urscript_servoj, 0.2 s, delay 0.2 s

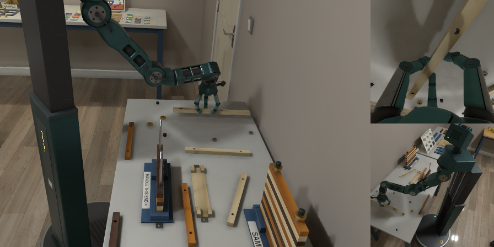R joints 20 34 63 39 -86 106, 578 -111 57, 0 0 -100, -58 -82 0, 40, tips 0 -15 156, 30 17 153, -30 17 153. Torso joints 736. Base. Camera -486 -1252 864, 55 67 -50, 79 -61 6
servoj([0.3558, 0.6017, 1.0977, 0.6750, -1.5030, 1.8480])
rq_move(187)
set_thumb([0.000, -0.015, 0.156])
set_index([0.030, 0.017, 0.153])
set_middle([-0.030, 0.017, 0.153])
set_torso([0.736])
set_base([0.000, 0.000, 0.0000])

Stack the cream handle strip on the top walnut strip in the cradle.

servoj([0.5146, 0.4230, 1.4870, 0.6662, -1.6607, 1.9986])
rq_move(213)
set_thumb([0.000, 0.014, 0.139])
set_index([0.023, 0.013, 0.151])
set_middle([-0.022, 0.012, 0.150])
set_base([0.000, 0.000, -0.0002])
